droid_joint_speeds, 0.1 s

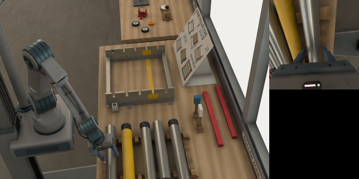R joints 65 18 17 136 26 16 20, 343 -265 54, 29 -1 -96, -95 7 -29, 62. Torso joints 513. Base. Camera 409 -1333 1367, 5 75 -66, 99 -13 -7

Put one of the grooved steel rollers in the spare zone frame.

[-0.06, 0.18, 0.00, -0.05, 0.01, -0.14, 0.01, 0.44, 0.000, 0.000, 0.000, 0.00]
